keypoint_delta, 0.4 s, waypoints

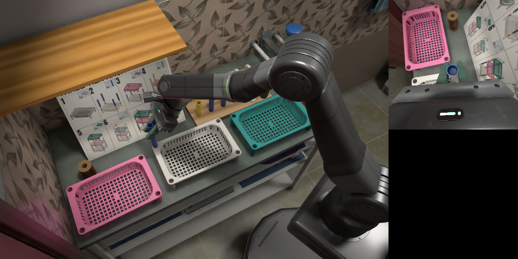R -171 837 542, -60 78 -21, -33 0 94, 19. Camera 1000, -2 83 55, 100 2 0

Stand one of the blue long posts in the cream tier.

R498514499497502517510502482
